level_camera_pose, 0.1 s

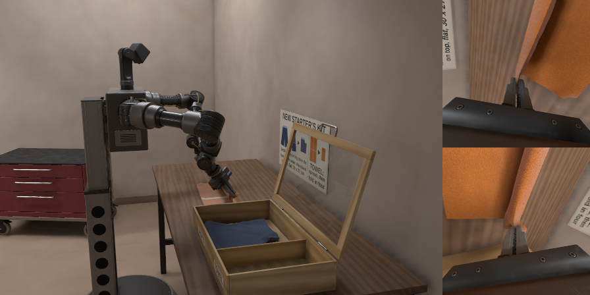R 48 616 1797, 58 80 15, 56 -52 65, 3. L -42 616 2241, 59 80 14, -78 60 -19, 5. Base. Camera 717, 0 22 98, 100 1 0
R512654699558580515556448565003 L489654810559580514422560481005 B500500500

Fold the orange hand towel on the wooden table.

R506657697559580514555448565000 L484657809559579515423561481000
